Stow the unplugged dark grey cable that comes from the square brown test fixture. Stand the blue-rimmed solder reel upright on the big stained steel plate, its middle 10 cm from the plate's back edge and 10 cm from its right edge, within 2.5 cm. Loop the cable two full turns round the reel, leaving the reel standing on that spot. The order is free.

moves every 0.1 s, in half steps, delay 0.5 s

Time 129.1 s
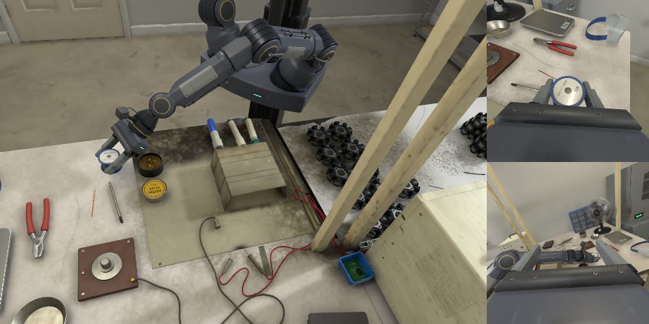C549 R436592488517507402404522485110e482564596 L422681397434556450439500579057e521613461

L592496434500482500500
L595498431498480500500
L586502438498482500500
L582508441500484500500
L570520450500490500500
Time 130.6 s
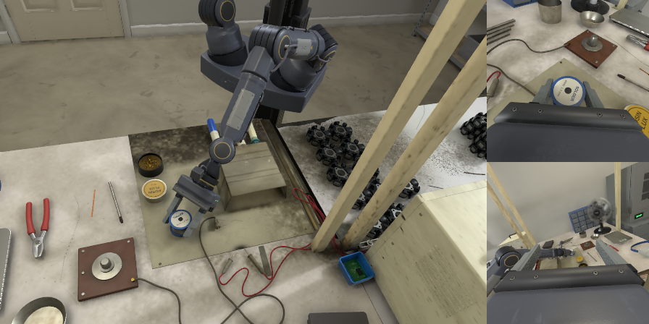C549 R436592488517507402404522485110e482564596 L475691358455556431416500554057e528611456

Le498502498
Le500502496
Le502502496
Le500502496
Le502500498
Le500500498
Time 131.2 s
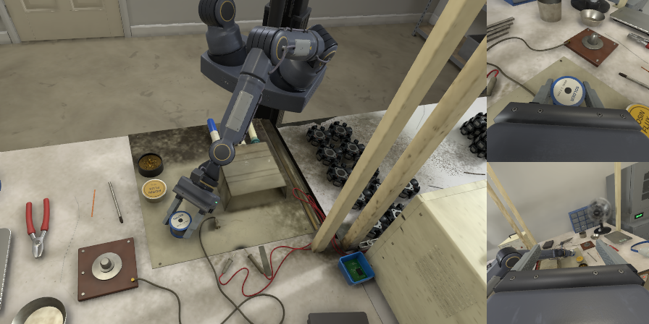C549 R436591488517507402404522485110e482564596 L475692358455556431416500554057e526613456

Le500502496
L502498502498500500519e500502498
Le502502498
hold
hold
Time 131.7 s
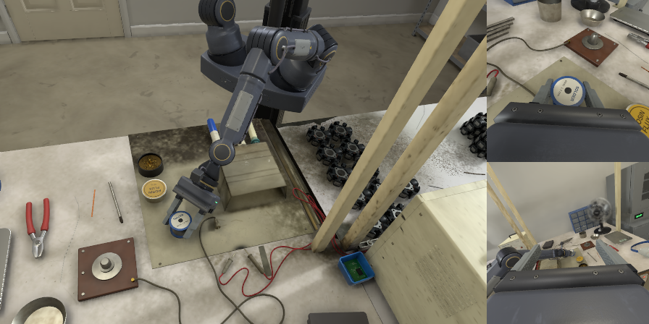C549 R436592488517507402404522485110e482564596 L474692358455556431416500555057e526613456

hold
hold
L504498502
L504472504
L507446507502498500500
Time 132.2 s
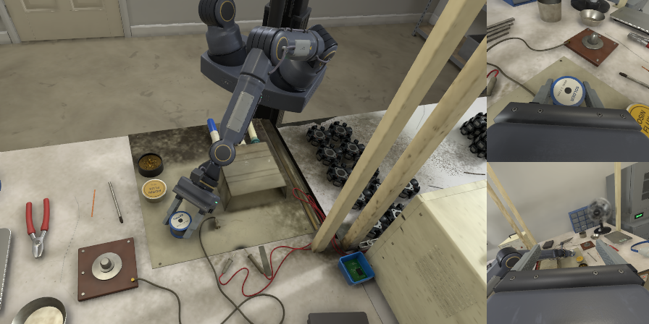C549 R436592488517507402404522485110e482564596 L474692358455556430416501554063e526613456

L517430508508492501500
L529432509514484500500
L535444508518478498500
L539466511523476497500
L541486509527472495500
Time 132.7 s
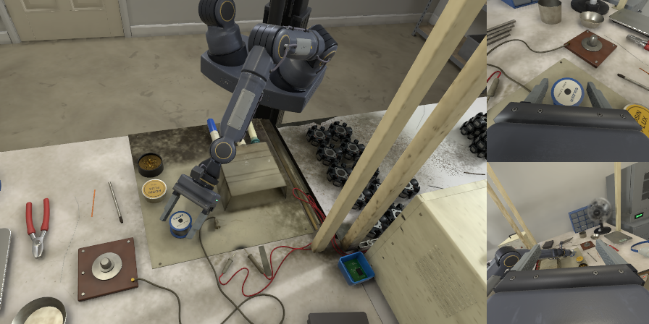C549 R436592488517507402404522485110e482564596 L475689358455556430416501554076e527611456

L541494509527472497500
L539500509527472497500
L541500509527470497500
L539502509527470495500
L539504509527470495500
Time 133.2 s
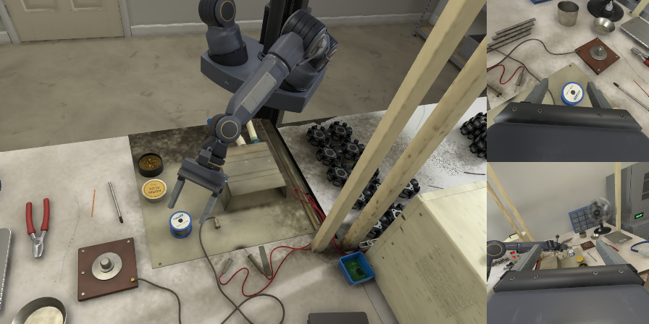C549 R436591488517507402404522485110e482564596 L484676360470569434407495536076e549599450

L537504508527472495500
L533506510525472497500
L531508510525472497500
L529512509525470497500
L523516509523474497500
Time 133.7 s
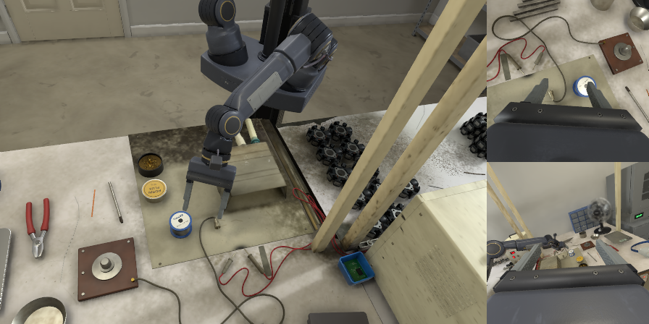C549 R436592488517507402404522485110e482564596 L493676362487582445401492512076e551600448

L515518508523476497500
L509518507519480496500
L505520507514482498500
L504512504508490499500
L502504502504496500500
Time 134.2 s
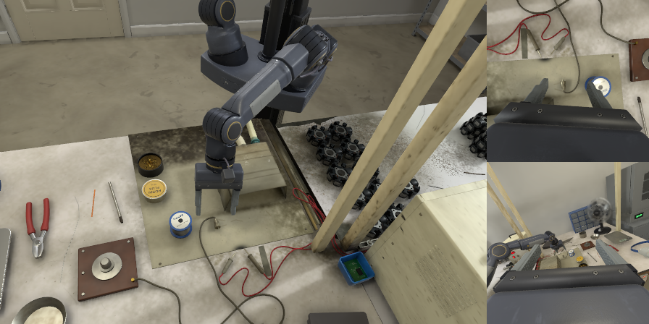C549 R436591488517507402404522485110e482564596 L500679364501593463401495485076e549607446

hold
hold
L502522502500500500460
L504546504500500500460
L504558504500500500460
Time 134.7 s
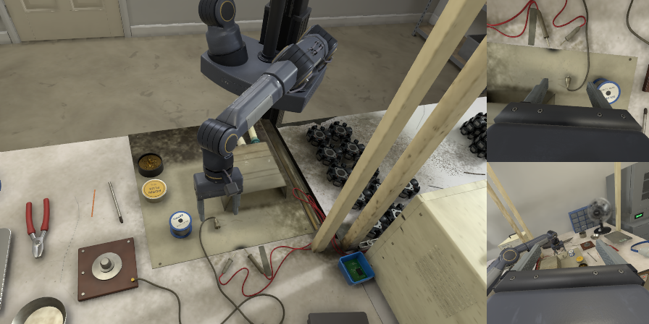C549 R436592488517507402404522485110e482564596 L502683365507597476404500471076e543619443

L504552502
L502540502500500500469
L502528502
L502512502
hold
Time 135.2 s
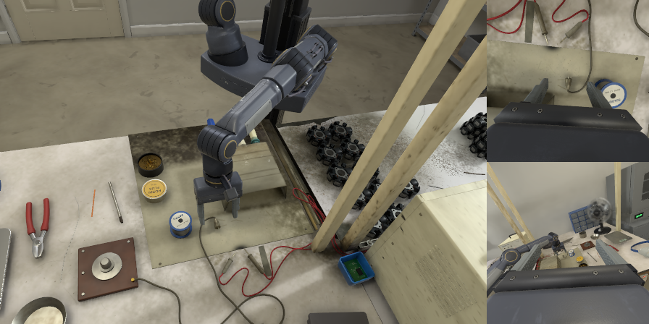C549 R436592488517507402404522485110e482564596 L502689366507597476404500471073e543621442

hold
hold
hold
L500498500498500500475
hold
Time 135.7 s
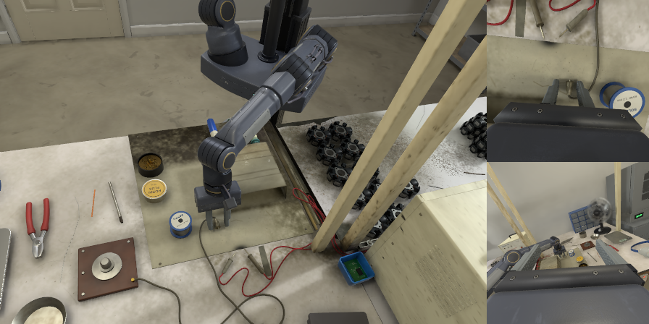C549 R436591488517507402404522485110e482564596 L502697366507597476404500471034e544624441

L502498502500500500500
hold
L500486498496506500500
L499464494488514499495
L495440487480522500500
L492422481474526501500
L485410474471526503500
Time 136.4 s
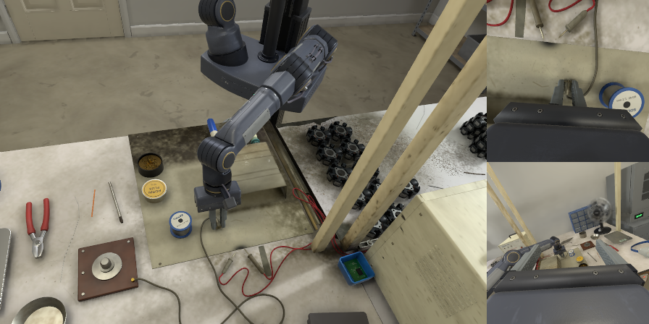C549 R436591488517507402404522485110e482564596 L502697366508597476404500471015e543624441

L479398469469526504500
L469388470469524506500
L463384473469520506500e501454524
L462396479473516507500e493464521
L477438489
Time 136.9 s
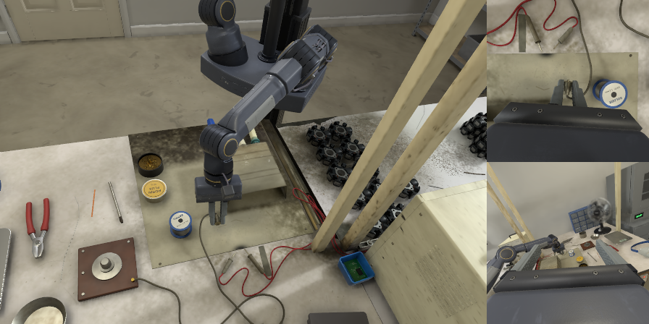C549 R436591488517507402404522485110e482564596 L501687363504593463401498484016e547613443

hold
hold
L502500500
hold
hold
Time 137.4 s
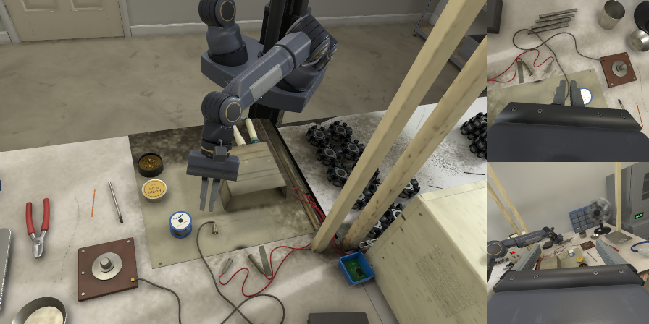C549 R436591488517507402404522485110e482564596 L493660356491580441400492505009e549600449

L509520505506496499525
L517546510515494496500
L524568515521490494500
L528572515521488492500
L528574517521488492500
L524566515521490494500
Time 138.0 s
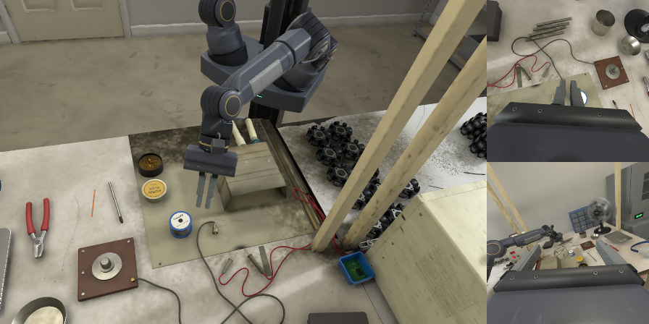C549 R436592488517507402404522485110e482564596 L492658355490579440401491506009e549600449

L523556513519492496500
L519548510515492496500
L511526507508496497500
L505508505
hold
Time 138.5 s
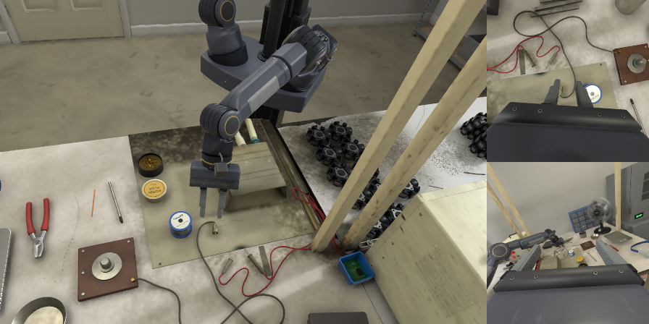C549 R436592488517507402404522485110e482564596 L497674358498588453400496497034e548608445

hold
L502522504
L501546506
L501558506
L502550504
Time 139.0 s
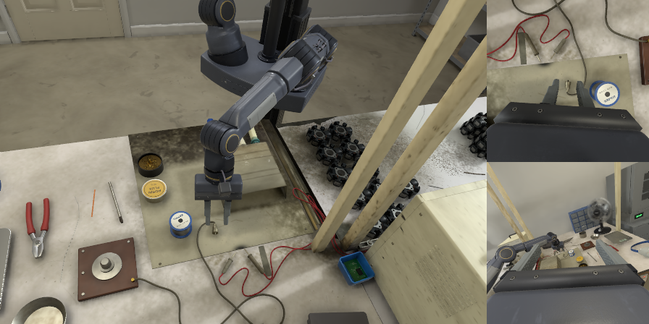C549 R436592488517507402404522485110e482564596 L501684360503593463400500492034e547615443

L502540504
L502528502
L500514500
hold
hold
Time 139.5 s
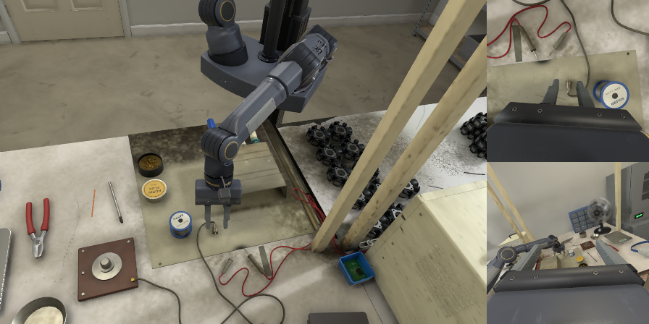C549 R436592488517507402404522485110e482564596 L501691361503593463400500492034e547617442

hold
L502506500500500500474
hold
hold
hold
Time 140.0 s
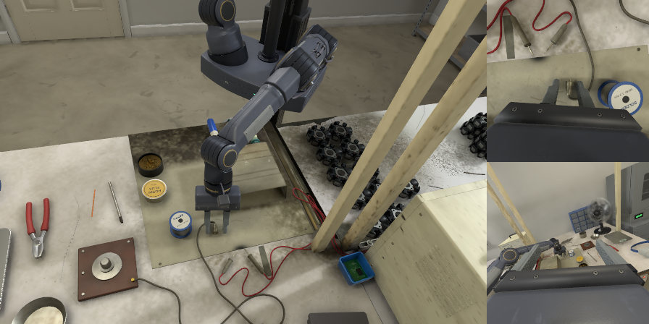C549 R436591488517507402404522485110e482564596 L501697361503593463400500491034e546620441

L500506502
hold
L500500502
L500472500498498504494
L498436500493496505500e505456513
L494398497489500507500e508436521
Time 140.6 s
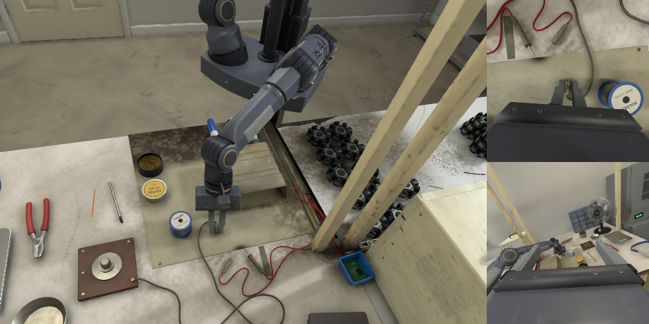C549 R436592488517507402404522485110e482564595 L501697361503593462400500491014e546620441

L490388499485504504500
L483384488481510504500
L472384479477514505500
L463386473473516507500
L455386472469518508500
L452384476467522508500
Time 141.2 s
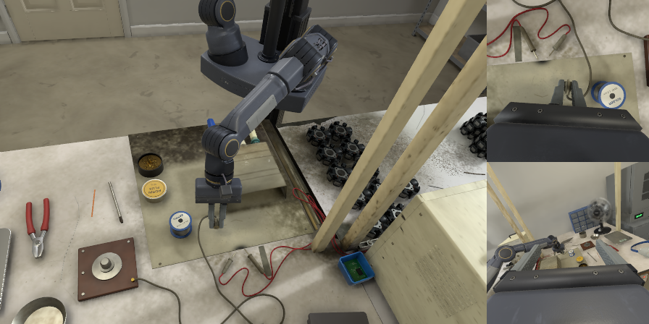C549 R436591488517507402404522485110e482564596 L500686361501591459401497490014e548612444

L454386478467524508500
L456386479471524509500
L458386477473524507500
L456386479473524507500
L452392484473524507500
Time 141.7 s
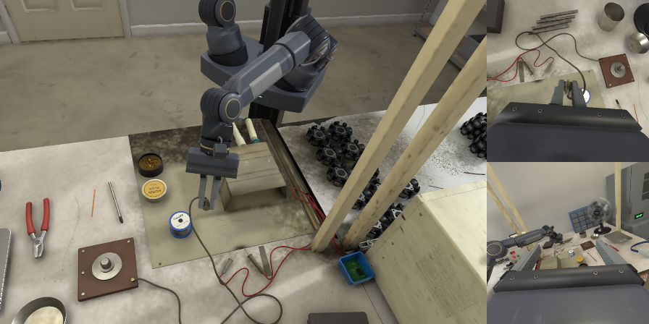C549 R436591488517507402404522485110e482564596 L493657356491581441400491503014e549601449

L442394493471524507500
L435398504469524506500
L431406524471524505500
L427416540477526505500
L418448549484522514500e480490518
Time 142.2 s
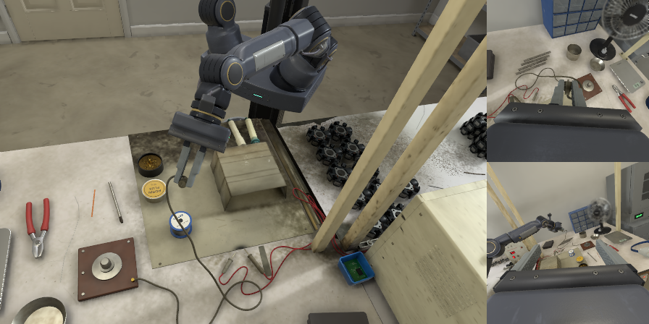C549 R436591488517507402404522485110e482564596 L481629350472562427404489527014e549597451

L404482549489518523500e478496519
L396506548496510530500
L398516548506506533500
L402520561515502530500
L419522573519500522500
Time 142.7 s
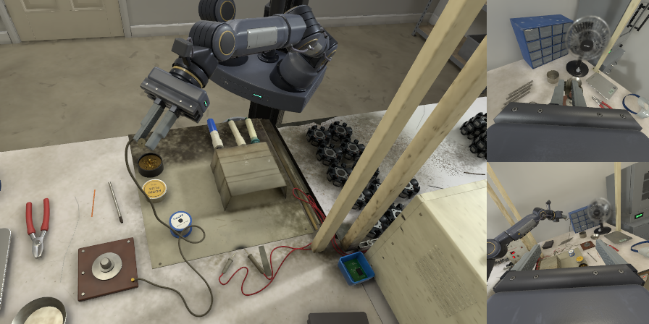C549 R436591488517507402404522485110e482564596 L464604352453543422413494549014e544598453

L456518585523496507500
L496518584525492491500
L528512568522484482500
L540512551521476478500
L550510540519470478500
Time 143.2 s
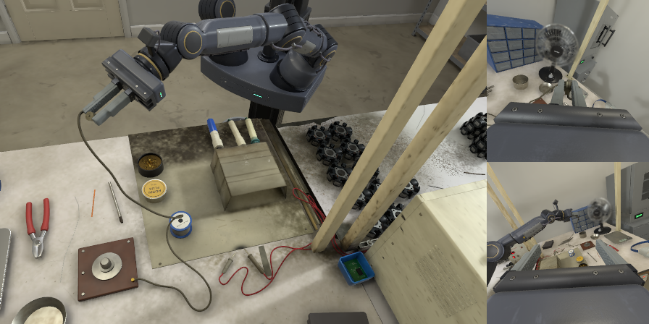C549 R436592488517507402404522485110e482564596 L438604365438530427421474556014e534600458

L558510537516468480500
L578514537514472484500
L596518536512480485500e551438532
L612522521508486487500
L614526506505490491500
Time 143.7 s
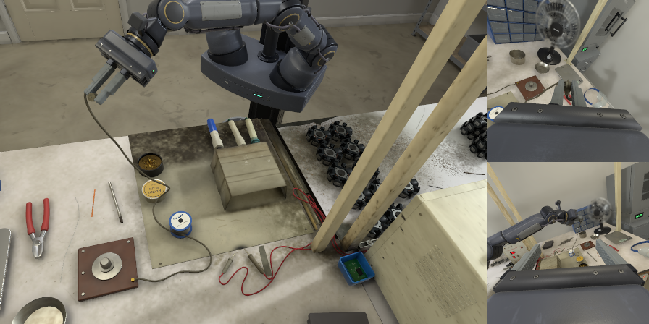C549 R436591488517507402404522485110e482564596 L436609383448546428414469541014e532591467

L611532481505492493500
L603534460505496493500
L587544442505498491500
L570556434503500490500
L549578447508502487500
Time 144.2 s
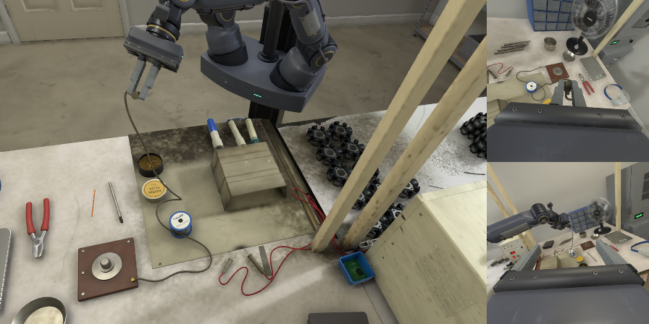C549 R436591488517507402404522485110e482564595 L456613392472560425404479519014e541578475

L532596468510508485500
L520608488512514485500
L516614502514518488500
L515614512516520488500e502526470
L514604516516520488500
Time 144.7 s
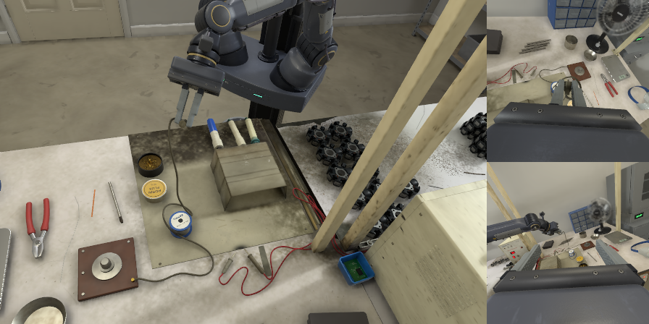C549 R436591488517507402404522485110e482564595 L480624381479565427402485515014e554575471

L514596522513518489500
L512578520511516493500
L508546515507510495500
L505514507
hold
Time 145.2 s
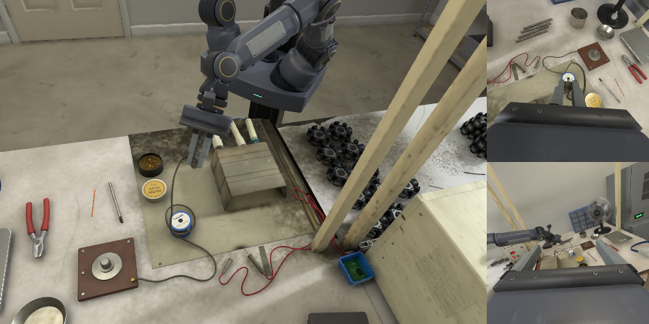C549 R436592488517507402404522485110e482564595 L486651377480575437403495526014e554582462

hold
L510532497506504497500
L521566492513508493500
L532586482515510494500
L536580470513510495500
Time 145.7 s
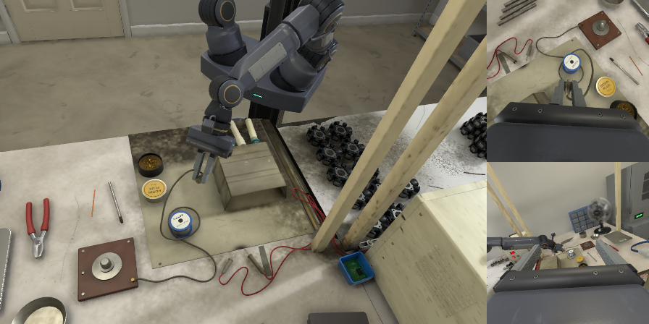C549 R436591488517507402404522485110e482564596 L488668381478581446407499536014e555586458

L532566453508510497500
L526554437502510498500
L511532421496508502500
L503518410492504503500
L489512408481502510500
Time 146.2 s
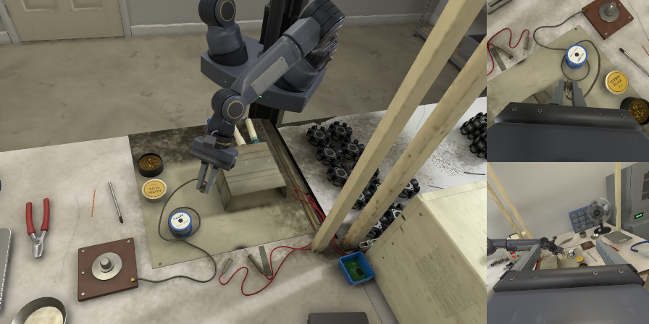C549 R436592488517507402404522485110e482564595 L491679379479585452408500540014e557592452

L476512411470500515500
L453502422466500518500
L431490437470500517500
L414480464476500513500
L405478489485500508500
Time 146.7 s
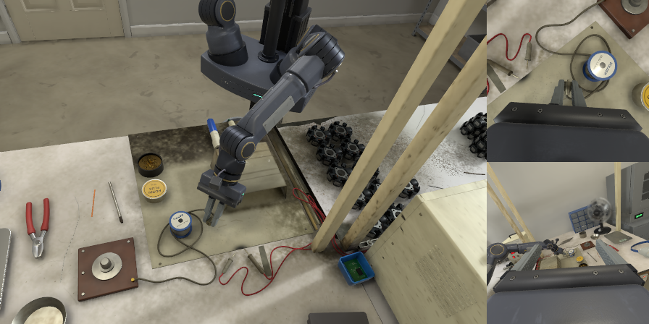C549 R436591488517507402404522485110e482564596 L496691362476586456412500547014e559610441

L405482517491500505500e424530527
L413492538496502502500
L424496560500506500500
L443498576506510497500
L469502589513514493500
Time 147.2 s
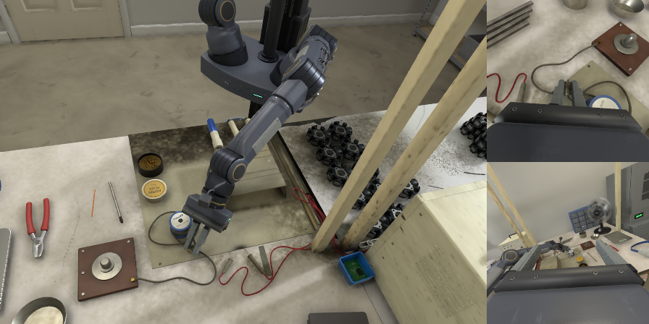C549 R436591488517507402404522485110e482564596 L484692344467571437412500547014e550626438

L495508594520516488500
L524514585526516483500
L539518579531516479500
L549516562531514477500
L555512549529512477500
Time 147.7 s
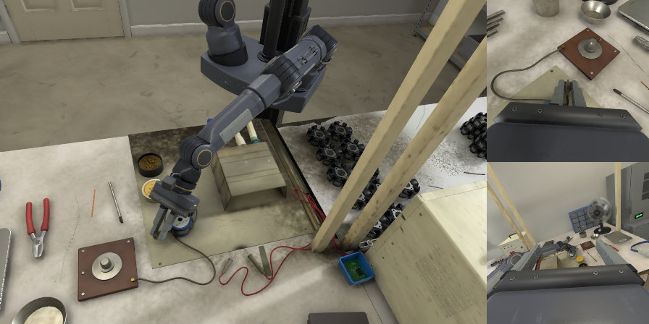C549 R436592488517507402404522485110e482565596 L463690354464569437414500550014e537627444

L559510531526510481500
L560510521522508482500
L555510509516506486500
L540508503511504489500
L524504501
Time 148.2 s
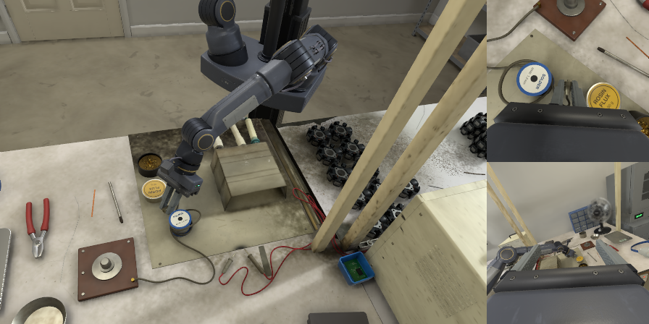C549 R436592488517507402404522485110e482565596 L467694375468585459421500562014e544616444

hold
hold
hold
L506480501496496504500e503476506
L510458501491492507500
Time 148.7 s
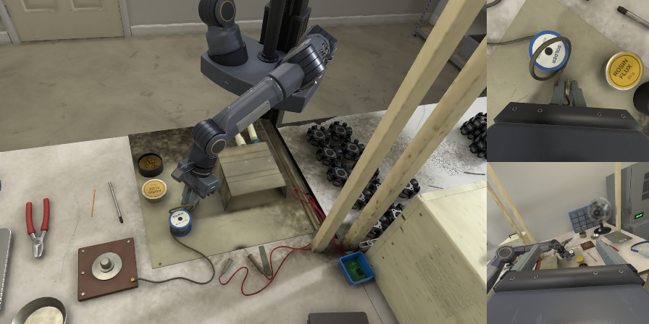C549 R436591488517507402404522485110e482565596 L480697379478595476426500567014e550616441

L522436503487486511500
L538434499484480512500
L556442483484474512500
L569458466487472509500
L572476450489472507500
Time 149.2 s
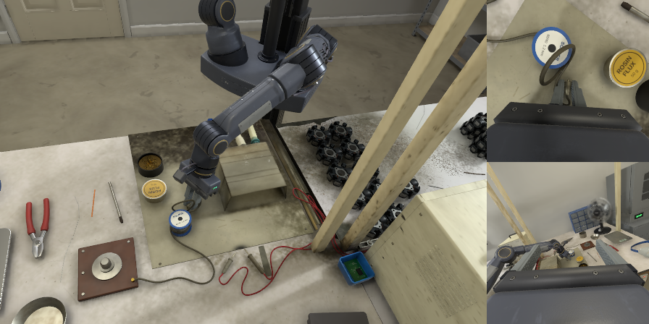C549 R436592488517507402404522485110e482565596 L482696379479595476425500566014e551615441

L570484440487474507500
L566494437487478505500
L566496437488480503500
L561498441488486501500
L555496446490490499500
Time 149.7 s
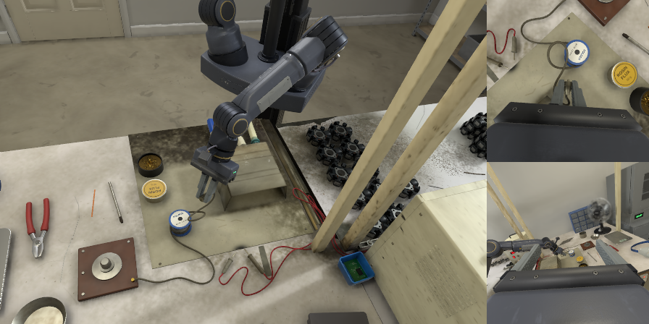C549 R436591488517507402404522485110e482564596 L492682376476589461414500552014e561599446

L550498456492494499500e509510493
L538498466494496499500
L524498481
hold
L502498502498500500500
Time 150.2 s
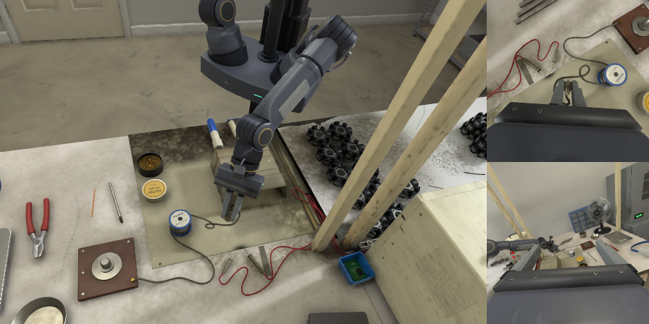C549 R436591488517507402404522485110e482564596 L509680360482583448406501535014e566598445

hold
hold
hold
hold
L500498500
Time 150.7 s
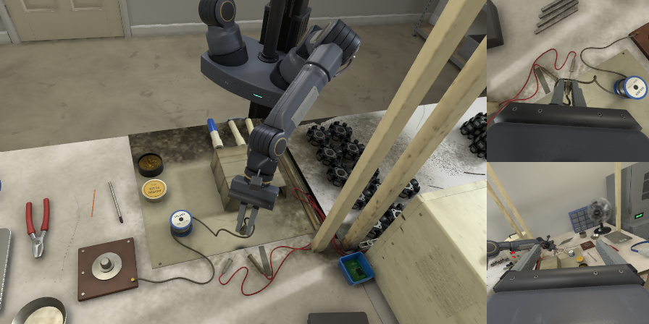C549 R436591488517507402404522485110e482565596 L517680353484581444405503531014e568600444

L498500500
hold
L500498502
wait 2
L492510479496508498500
L483522454491516493500
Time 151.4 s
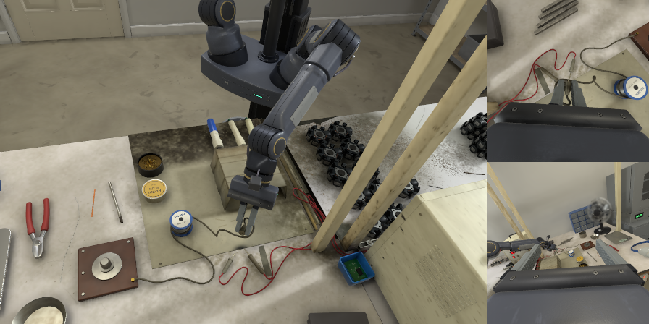C549 R436591488517507402404522485110e482565596 L517681353484581443405503532014e567600444

L469530438487524490500
L457526437483530488500
L446520449479534487500
L438516466479534487500
L429508484480534485500
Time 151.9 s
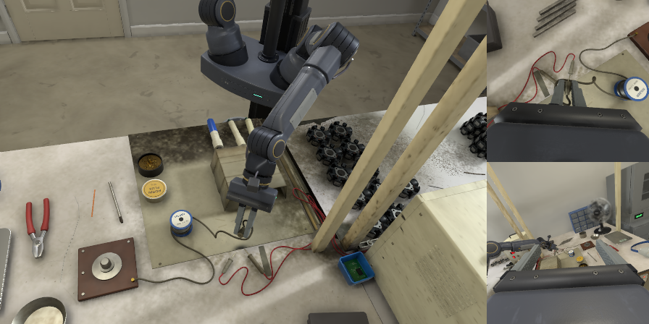C549 R436591488517507402404522485110e482565596 L516682350483580443406505535014e567602443

L424506493482534484500
L423500503482534484500
L422500509484534484500
L419496519484534482500
L421496525484532482500
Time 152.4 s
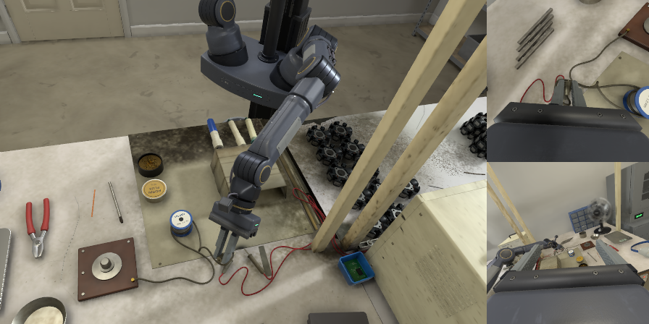C549 R436591488517507402404522485110e482565596 L503688337475574437420522557014e560621437

L424494527482528482500
L434494528484524482500
L444496528486520482500
L457494525488516486500
L476496517
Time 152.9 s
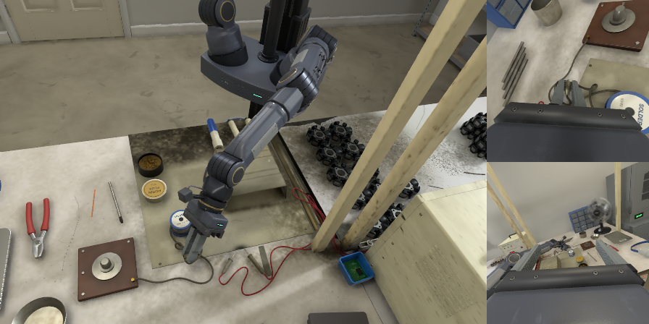C549 R436591488517507402404522485110e482565596 L483689339467569435445542573014e549632438

hold
L502498500500500500500
hold
L502498502
hold
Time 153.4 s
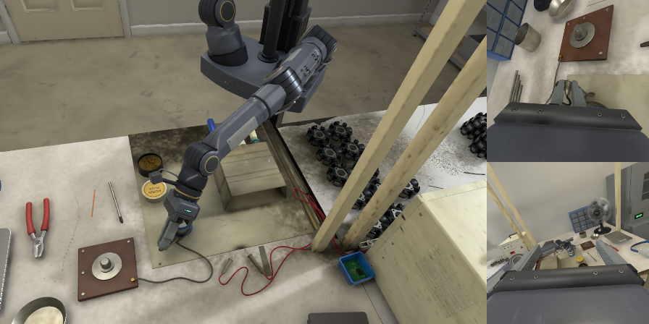C549 R436592488517507402404522485110e482565596 L468688345465566433466558575014e540634441

hold
hold
hold
hold
L504498502
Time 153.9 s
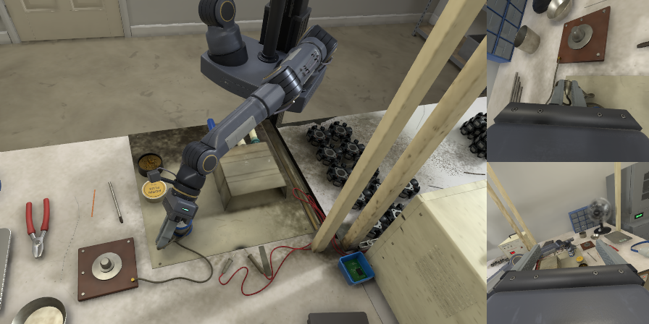C549 R436592488517507402404522485110e482565596 L467688345465566433467558575014e539634442

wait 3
L484500514497510492500
L468502528496520483500
L458502545496528479500
L463502554497532477500e489480507
L472504567501534478500e502462504
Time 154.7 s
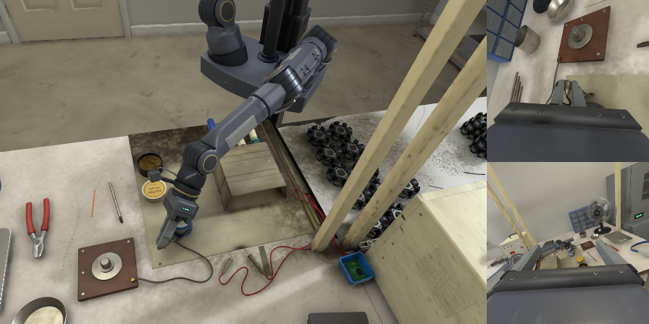C549 R436591488517507402404522485110e482565596 L468688345465566433467558575014e540633442

L485506575505532476500
L503504575509532477500
L517500575513530477500
L534494570519526478500
L544490568525524477500
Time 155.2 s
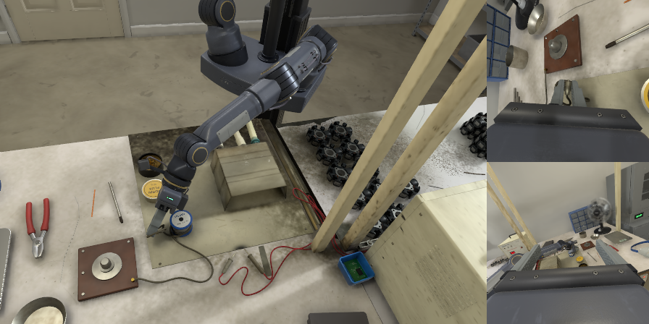C549 R436591488517507402404522485110e482565596 L459689355462570439493563577014e537632443

L558506557527520477500
L565524544527516477500
L567530530523512479500
L564522520518508482500
L553514510514504486500
